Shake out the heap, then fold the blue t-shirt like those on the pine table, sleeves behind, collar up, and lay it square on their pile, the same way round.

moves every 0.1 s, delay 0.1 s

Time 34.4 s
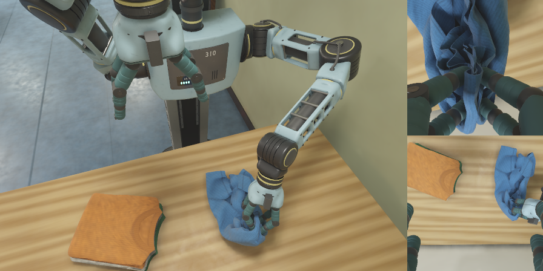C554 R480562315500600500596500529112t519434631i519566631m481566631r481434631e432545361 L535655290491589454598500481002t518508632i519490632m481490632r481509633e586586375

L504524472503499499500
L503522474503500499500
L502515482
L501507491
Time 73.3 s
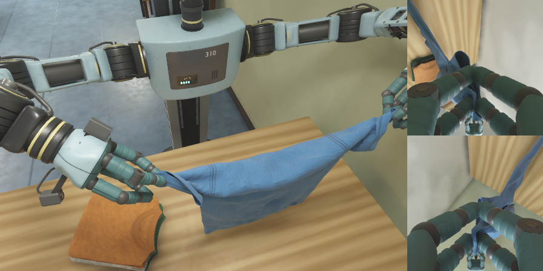C554 R477583286580558482476557578000t519499631i519508633m481508633r481492633e388584349 L595583322444558440524443422000t519504631i519495633m481493633r481507633e614587422

hold
hold
hold
hold
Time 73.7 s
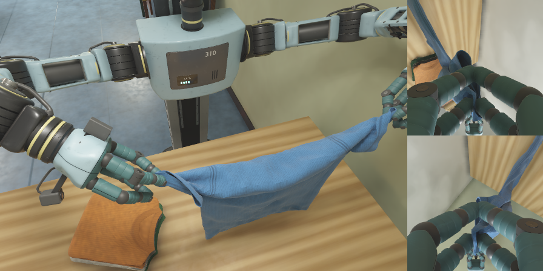C554 R477583286580558482476557578000t519499631i519508633m481508633r481492633e388584349 L595583322444558440524443422000t519504631i519495633m481493633r481507633e614587422

hold
hold
hold
hold
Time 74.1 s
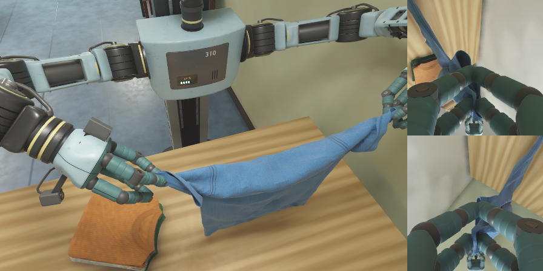C554 R477583286580558482476557578000t519499631i519508633m481508633r481492633e388584349 L595583322444558440524443422000t519504631i519495633m481493633r481507633e614587422

hold
hold
hold
hold
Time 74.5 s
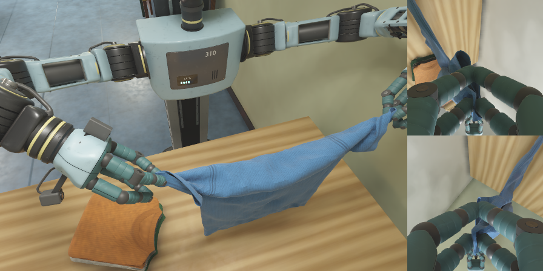C554 R477583286580558482476557578000t519499631i519508633m481508633r481492633e388584349 L595583322444558440524443422000t519504631i519495633m481493633r481507633e614587422

hold
hold
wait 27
R499505497 L502505498
R499511493 L504511494
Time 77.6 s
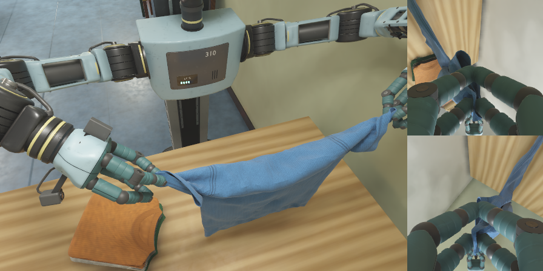C554 R477583286580558482476557578000t519499631i519508633m481508633r481492633e388584349 L595583322444558440524443422000t519504631i519495633m481493633r481507633e614587422

R499515489 L506515491
R499516488 L507516490
R499516488 L507516491
R499517490 L507517493
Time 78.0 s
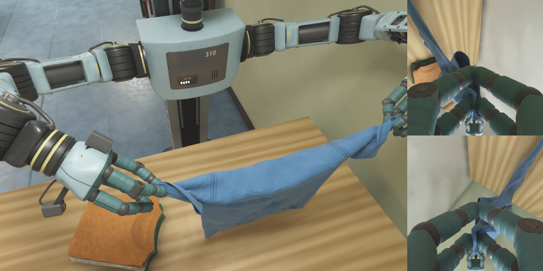C554 R477587282580558482476557578000t519499631i519508633m481508633r481492633e389585348 L597587319444558440524443422000t519504631i519495633m481493633r481507633e614588421

R498518496 L503518498
R497519503500500501500 L500519504501499500500
R497520509501501501500 L497520509502499499500
R496521511 L497520511
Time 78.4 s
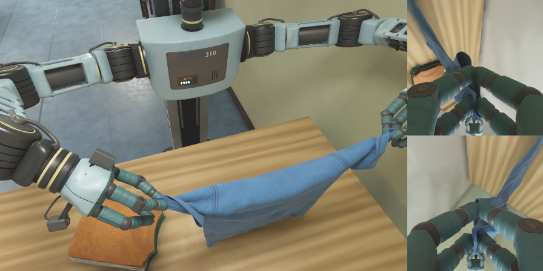C554 R476594280580558482476557578000t519499631i519508633m481508633r481492633e388587347 L598594318444558440524443422000t519504631i519495633m481493633r481507633e614590421

R497521511502501501500 L497521511502500500500
R496521511502500502500 L496521511503500500500
R495520515503500503500 L495520515504500500500
R493518520504501504500 L494518520506499499500
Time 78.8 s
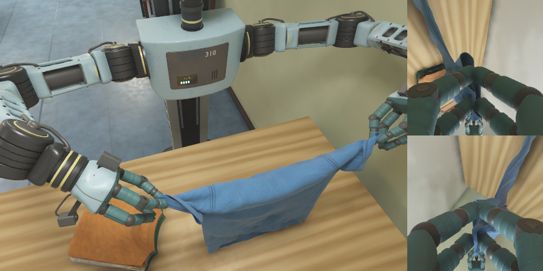C554 R475601283578559483476555580000t519499631i519508633m481508633r481492633e385590350 L597601321445560442525445420000t519504631i519495633m481493633r481507633e615593425

R492517524505501504500 L493517524507499499500
R492516525506501505500 L492516525507499499500
R492516525506500505500 L492516525508499499500
R493516524506500505500 L492516524508500500500
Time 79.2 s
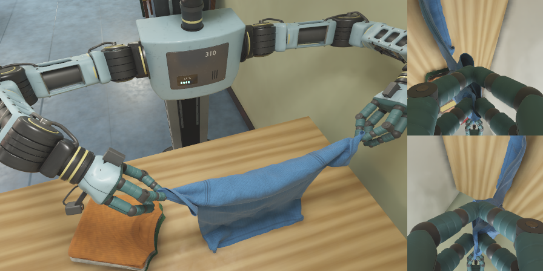C554 R473608290575564485474550583000t519499631i519508633m481508633r481492633e381592353 L595607328446564445525450417000t519504631i519495633m481493633r481507633e616596431

R493517524506500505500 L493517524508500500500
R492517524506501505500 L493516524508500499500
R492517525506501505500 L492516525508499499500
R492516525506501505500 L492516525508499499500
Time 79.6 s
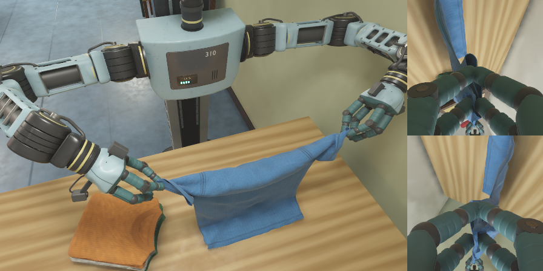C554 R471614298571569489472542586000t519499631i519508633m481508633r481492633e378595357 L593614336447569451526458413000t519504631i519495633m481493633r481507633e616599436

R492516525506500505500 L492517525507499499500
R492517524506500505500 L493517524507500499500
R492517524506500505500 L493517524508500499500
R492517524506501505500 L492516524508500500500
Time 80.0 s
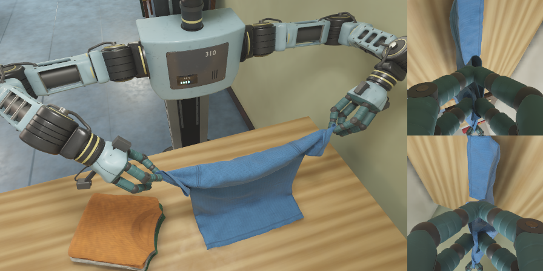C554 R468619306568573492471536589000t519499631i519508633m481508633r481492633e376597360 L591619343449573455527464410000t519504631i519495633m481493633r481507633e615601442

R492516524506501505500 L492516525508499500500
R493516525506501505500 L492516525507499499500
R493516525506500505500 L493516525508500499500
R492517524506500505500 L493516524508500499500
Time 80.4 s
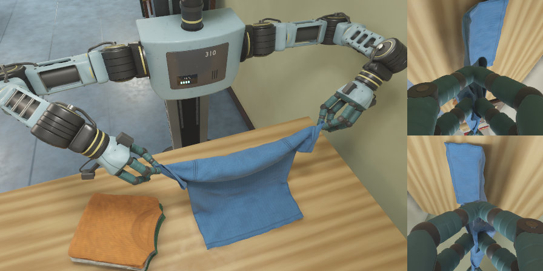C554 R465625315563578497470527592000t519499631i519508633m481508633r481492633e373600364 L588625353449578462527473408000t519504631i519495633m481493633r481507633e614604447

R492517524506500505500 L493516524508500500500
R492517524506501505500 L492517524508499499500e495509513
R493516525506501505500 L492517525508499499500e495509513
R492516525506501505500 L492517524507499499500e495509512
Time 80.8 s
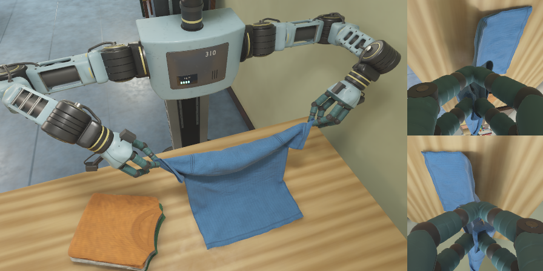C554 R463632323558581502470519593000t519499631i519508633m481508633r481492633e372602368 L586631361450581469528481406000t519504631i519495633m481493633r481507633e613606452

R492516524506500505500 L492516524507500499500e494508514
R492517524506500504500 L492517524508500500500
R493517524506500504500e496507511 L492516524508500500500
R493517524506501505500e497509511 L493517524508499499500
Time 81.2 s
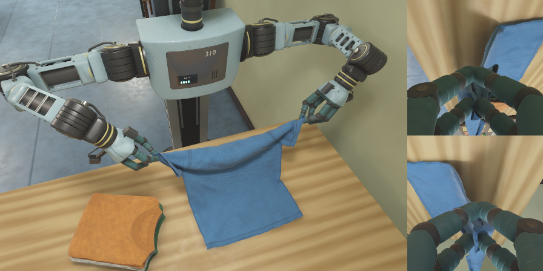C554 R460637331554584508470511595000t519499631i519508633m481508633r481492633e370604372 L583637369451584476528489405000t519504631i519495633m481493633r481507633e611609457

R492517524506501505500e498510511 L493517524507499499500
R493516523506501505500e497508510 L493515523507499499500
R494512518 L494512518
R496508511 L496508512503500500500
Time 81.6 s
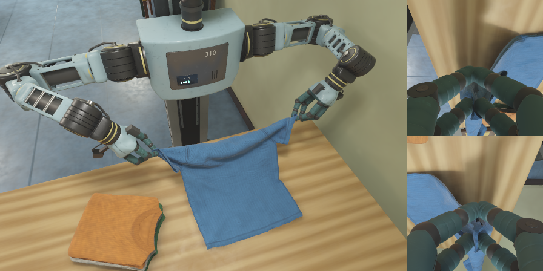C554 R458643339549586513471503596000t519499631i519508633m481508633r481492633e369607376 L581643377452586483530497405000t519504631i519495633m481493633r481507633e608612461

R498504506 L498505507
R499503505 L499503504
R499502503
R499501502
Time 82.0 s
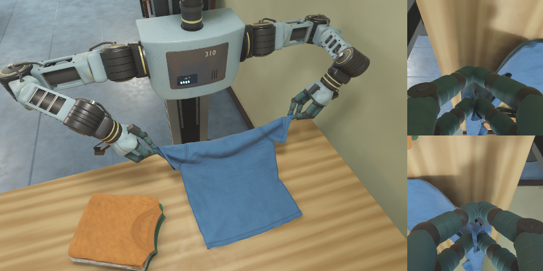C554 R457646342548586514471501596000t519499631i519508633m481508633r481492633e368609378 L580646380452587485530500405000t519504631i519495633m481493633r481507633e607613464

hold
hold
L500500501
hold
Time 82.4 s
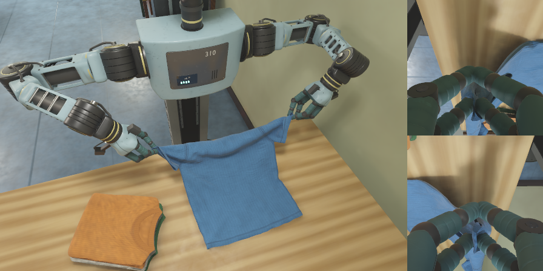C554 R457646342548586514471501596000t519499631i519508633m481508633r481492633e368609378 L580646380452587485530500405000t519504631i519495633m481493633r481507633e607613464

hold
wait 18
B497500500
B486500500
B470500500
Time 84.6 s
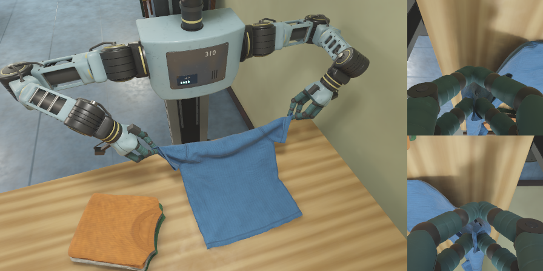C554 R457646343548586515471500596000t519499631i519508633m481508633r481492633e368609378 L580646381452587485530500405000t519504631i519495633m481493633r481507633e607613464

B455500501
B447500501
B445500501
L500500499 B451500500
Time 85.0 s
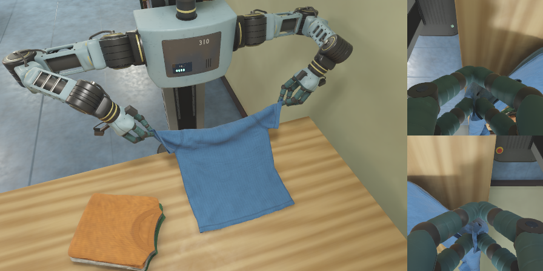C554 R451646362548586514470501596000t519499631i519508633m481508633r481492633e363609395 L574646400452587484530499405000t519504631i519495633m481493633r481507633e601613481

B462500500
B478500500
hold
hold
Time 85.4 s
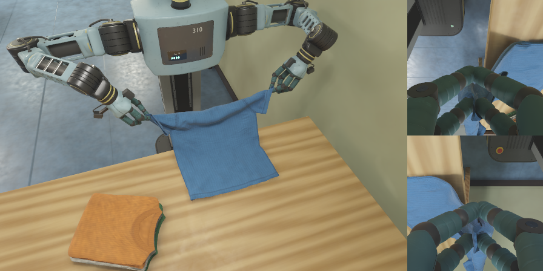C554 R446646376548586514470501595000t519499631i519508633m481508633r481492633e358609410 L569646414452587484530499405000t519504631i519495633m481493633r481507633e597613496

hold
hold
R499499503500500500500
hold
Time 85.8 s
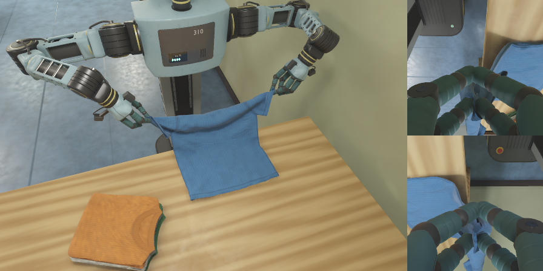C554 R447646374548586515470500595000t519499631i519508633m481508633r481492633e359609410 L570646412452587485530500405000t519504631i519495633m481493633r481507633e597613496

hold
R500500500
hold
hold
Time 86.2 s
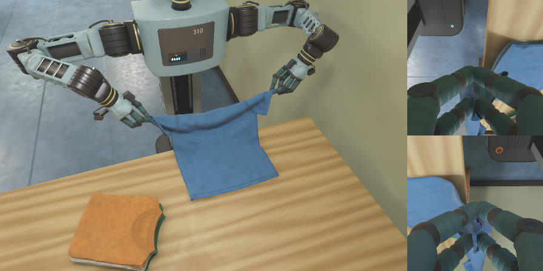C554 R447646374548586515470500595000t519499631i519508633m481508633r481492633e359609410 L570646413452587485530500405000t519504631i519495633m481493633r481507633e597613496

hold
hold
hold
hold
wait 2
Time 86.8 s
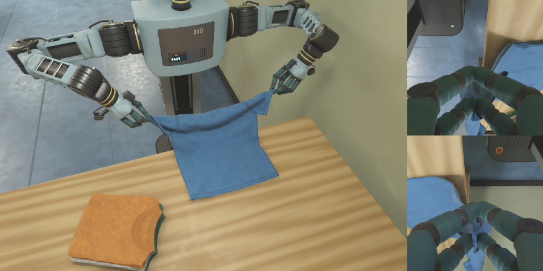C554 R447646374548586515470500595000t519499631i519508633m481508633r481492633e359609410 L570646413452587485530500405000t519504631i519495633m481493633r481507633e597613496

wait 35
R499501501 L499501501
R499506503502500501500 L499506502502500500500
R498513504504500502500 L499513504505500500500
R498517505506500503500 L498517505507500501500
R498519505506500504500 L498519505508500501500
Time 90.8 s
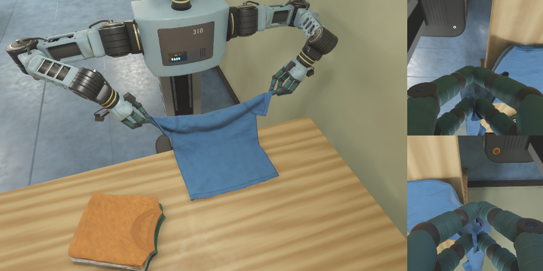C554 R447649375547587517470497595000t519499631i519508633m481508633r481492633e359609409 L570649413452587488530503405000t519504631i519495633m481493633r481507633e597613496

R498519506507500504500 L498519505507501501500
R498519506507500504500 L498520506507501500500
R497519506507500504500 L498520506507500500500
R497520506506500504500 L498520506507500500500
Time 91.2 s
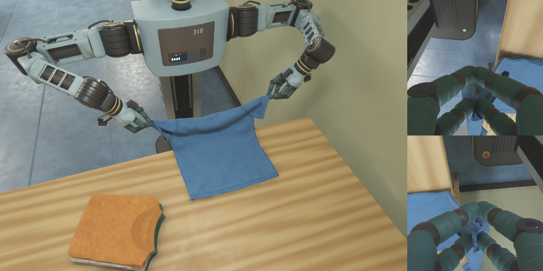C554 R446656377543587524471488595000t519499631i519508633m481508633r481492633e359608407 L569656415451587496529512405000t519504631i519495633m481493633r481507633e598611494

R498520504504500504500 L499520504506500499500
R500520502501499504500 L499520502503501498500
R500520500499499504500 L500520500502501497500
R500520500 L500520500501501496500
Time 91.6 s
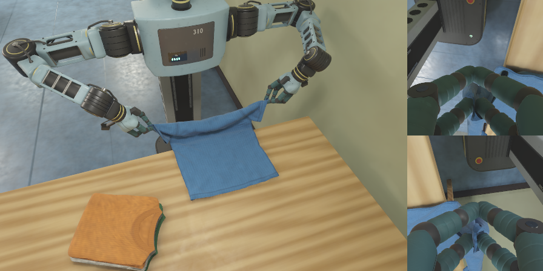C554 R446662378539587528471483594000t519499631i519508633m481508633r481492633e360607404 L569662416452587501529517406000t519504631i519495633m481493633r481507633e599610492

R500520500498500503500 L500520499501500496500
R500520500498499504500 L499519499501500496500
R501517496497499505500 L500517496500500495500
R502514493496499505500 L502514493499501494500
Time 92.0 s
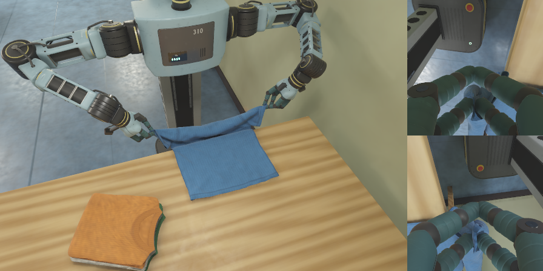C554 R446669378536589527471483594000t519499631i519508633m481508633r481492633e361606401 L569669416455589503529518406000t519504631i519495633m481493633r481507633e601609489

R503512490495499505500 L503512491498501493500
R504511490494499505500 L503511489498501492500
R504511490494499505500 L503510489498501492500
R504510489494500505500 L502510489498501492500
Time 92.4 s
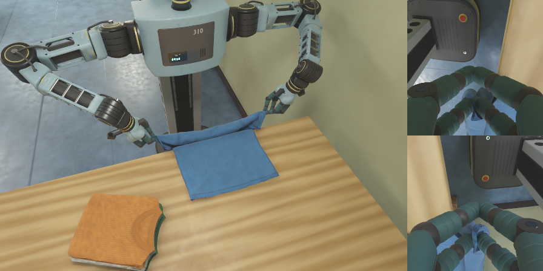C554 R447674374529593522470486595000t519499631i519508633m481508633r481492633e364605395 L570674412463593502529514405000t519504631i519495633m481493633r481507633e602608486

R503510489494500505500 L503510489498501493500
R503510489494499505500 L502511489498500493500
R504510489495499505500e511495484 L503510488498500493500
R504510488495500504500e513494483 L503509487498500493500
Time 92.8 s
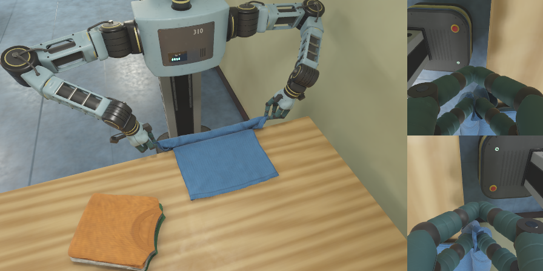C554 R448678370523596516470491595000t519499631i519508633m481508633r481492633e367604390 L571678408471596501529510405000t519504631i519495633m481493633r481507633e604607481

R504509487495500504500 L503509487498501493500
R504509487494500504500 L503509487497500494500
R504508487494500504500 L503509487497500494500
R505508488494500503500 L503508487497500494500
